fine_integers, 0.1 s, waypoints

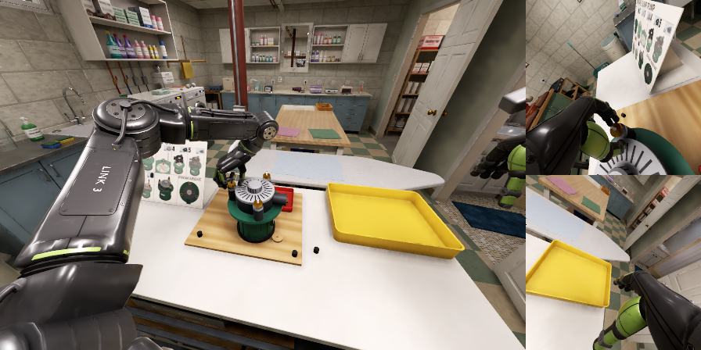R 579 -240 1208, -1 0 -100, 100 -4 -1, 96, tips 15 -12 123, 21 106 124, 4 106 125, -13 107 122, -28 104 102. L 477 354 1079, 0 0 -100, 56 -83 0, 33, tips 17 -23 125, 24 -70 125, 6 -71 126, -10 -41 66, -22 -39 60. Base. Camera 104 40 1424, 74 39 -55, 47 -88 0
57892,-24017,120808,-22581,-21774,99,9600,1497,-1205,12306,2111,10564,12424,395,10633,12532,-1254,10669,12163,-2815,10436,10223,47749,35425,107909,-30038,-9113,45,3292,1690,-2255,12454,2410,-7021,12534,615,-7073,12569,-976,-4051,6609,-2151,-3924,5966,0,0,0

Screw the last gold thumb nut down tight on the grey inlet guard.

57846,-23987,120833,-22590,-21783,97,9600,1492,-1200,12307,2112,10562,12425,393,10631,12533,-1256,10666,12164,-2816,10434,10224,47686,35525,107899,-29103,-11759,64,1826,1579,-3142,12422,2409,-6095,12532,615,-6052,12471,-985,-4049,6542,-2131,-3893,5929,-43,-33,4
